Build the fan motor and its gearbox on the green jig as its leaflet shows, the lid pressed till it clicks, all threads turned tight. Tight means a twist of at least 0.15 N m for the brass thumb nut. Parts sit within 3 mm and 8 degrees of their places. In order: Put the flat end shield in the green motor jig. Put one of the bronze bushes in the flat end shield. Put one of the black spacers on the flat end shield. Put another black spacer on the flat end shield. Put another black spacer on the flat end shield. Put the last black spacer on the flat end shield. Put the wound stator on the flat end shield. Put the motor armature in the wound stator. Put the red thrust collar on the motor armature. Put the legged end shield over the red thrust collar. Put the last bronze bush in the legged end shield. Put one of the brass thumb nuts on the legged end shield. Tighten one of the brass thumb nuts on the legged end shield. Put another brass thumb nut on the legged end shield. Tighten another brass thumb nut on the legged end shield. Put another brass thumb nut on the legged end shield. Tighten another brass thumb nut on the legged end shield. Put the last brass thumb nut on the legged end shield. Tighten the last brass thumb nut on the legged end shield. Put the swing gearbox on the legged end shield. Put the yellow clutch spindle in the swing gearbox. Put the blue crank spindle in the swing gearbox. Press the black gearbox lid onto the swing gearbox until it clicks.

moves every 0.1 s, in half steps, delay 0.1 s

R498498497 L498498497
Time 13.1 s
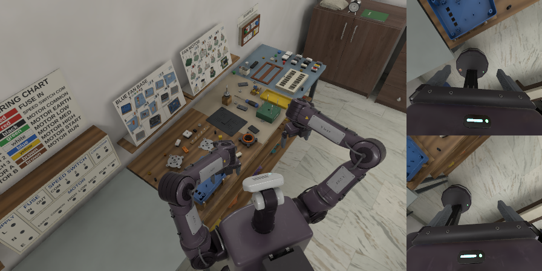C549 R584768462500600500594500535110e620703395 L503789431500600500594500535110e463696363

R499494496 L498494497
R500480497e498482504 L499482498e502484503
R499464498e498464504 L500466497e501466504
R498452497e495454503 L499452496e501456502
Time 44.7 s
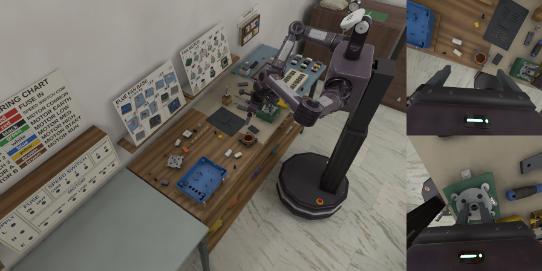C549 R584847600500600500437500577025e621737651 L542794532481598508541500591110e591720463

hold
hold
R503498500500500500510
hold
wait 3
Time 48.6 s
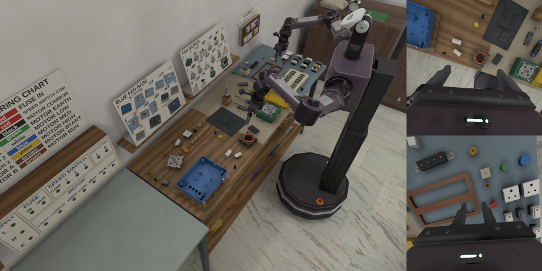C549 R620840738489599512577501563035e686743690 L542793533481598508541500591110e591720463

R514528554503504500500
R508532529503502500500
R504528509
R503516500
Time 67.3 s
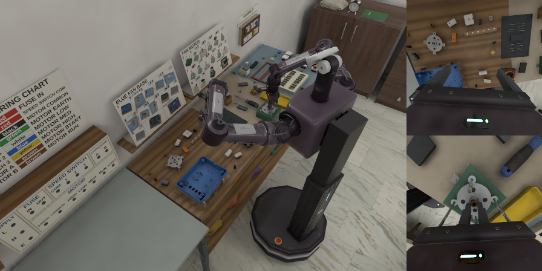C549 R586844600500600500488500599015e651739601 L486793526488598516580500560110e494720441

R502500499
hold
hold
R502498499500500500510
R502498499500500500509
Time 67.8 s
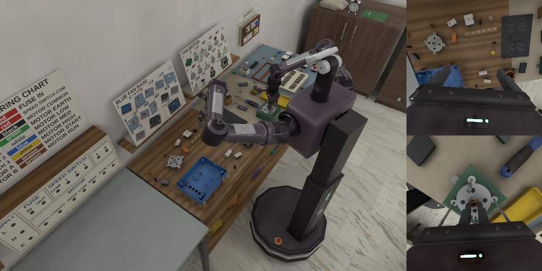C549 R585845601500600500488500599015e651740601 L486794525488598516580500560110e494720441

hold
hold
hold
hold
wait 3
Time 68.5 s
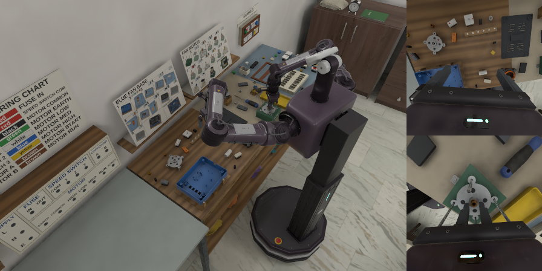C549 R585845601500600500488500599024e651739601 L486794525488598516580500560110e494720441

hold
R502498499e492492499
R502486499
R503468498
R506444501500502500500
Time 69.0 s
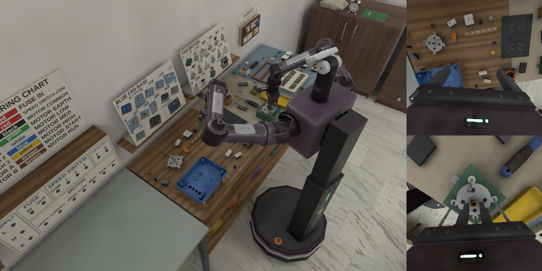C549 R585844601500600500488500599024e651738601 L485794526488598516580500560110e494720441

R513426508500506500500
R527418520500516500500
R542422534500524500500
R552446546499530498500
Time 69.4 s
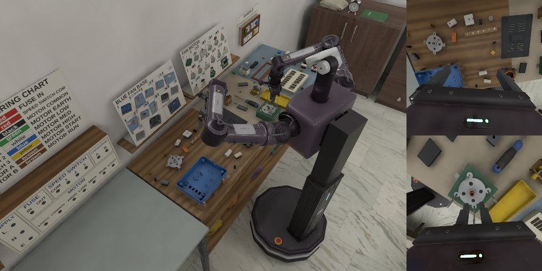C549 R588829603500600500494500600024e657732600 L485794525488598516580500560110e494720441

R560472553499534498500e546492492
R564494555500536500500e546500492
R564508555500536500500
R563516554500536500500
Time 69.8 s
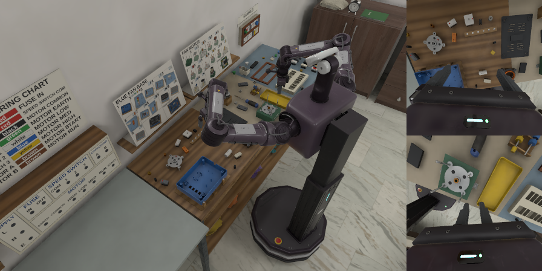C549 R602822615500600500522500598024e672731597 L486794526488598516580500560110e494720441

R563516554502536499500
R561516552502536499500
R561518552500536500500
R560518553500536500500
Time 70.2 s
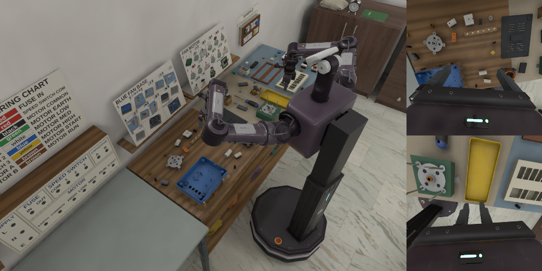C549 R616826627500600500548500588024e680735595 L486794526488598516580500560110e494720441

R561516555502534499500e514506495
R563516554502534499500e508502497
R560516553500536500500
R560516550500536500500
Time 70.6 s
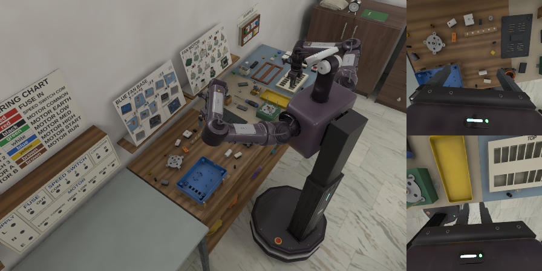C549 R628829638500600500567500574024e683736594 L486794526488598516580500560110e494720441

R561516552502536499500
R564516555502536499500
R564520555501534502500
R559528552501528502500
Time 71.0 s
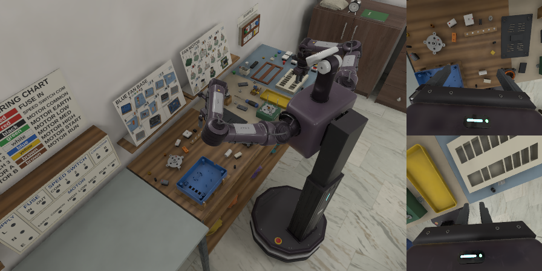C549 R643834651500600499587500550024e684740594 L486793526488598516580500560110e494720441

R551538545502520499500
R532546528502512499500
R516546513
R507536503
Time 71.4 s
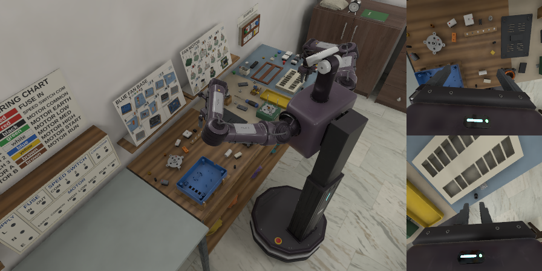C549 R653843659500600500592500538024e680745596 L486793526488598516580500560110e494720441

R502524499
R499510496
hold
R500498497
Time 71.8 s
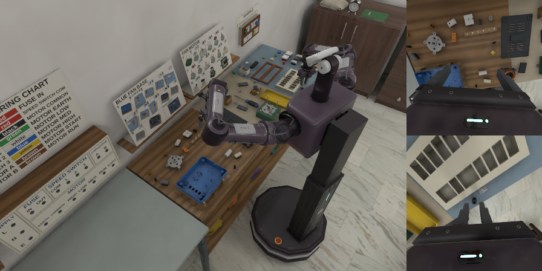C549 R653848660500600500592500538024e679746597 L486793526488598516580500560110e494720441

hold
R500500497
R501512494
R501524492500502500500
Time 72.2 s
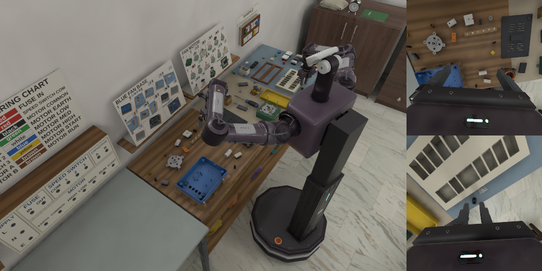C549 R653849659500600500592500538024e679747597 L486793526488598516580500560110e494720441

R503534493
R502538496
R500532497
R499522496
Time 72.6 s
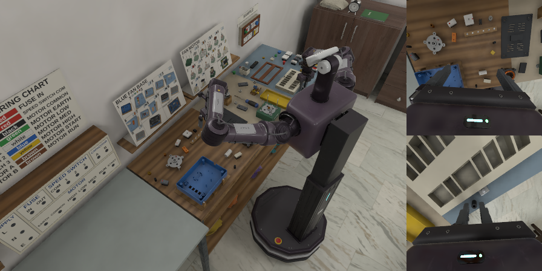C549 R653857659500600500593500537024e677750597 L486793526488598516580500560110e494720441

R499510496
hold
hold
hold
hold
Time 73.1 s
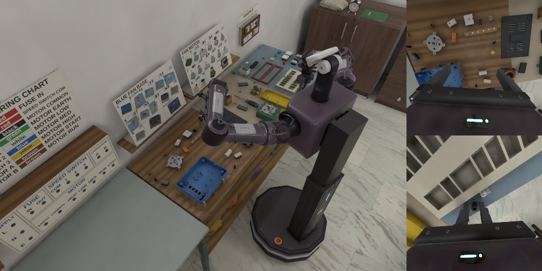C549 R653859659500600500593500537024e676751597 L486793526488598516580500560110e494720441

R500496497
hold
R499496496
hold
hold
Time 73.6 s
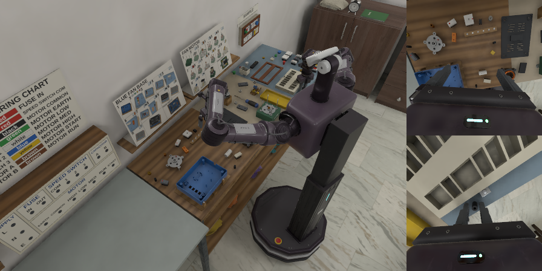C549 R653859659500600500593500537024e677751597 L486793526488598516580500560110e494720441

hold
R500498497502500499476
hold
R500498497500500500500
hold
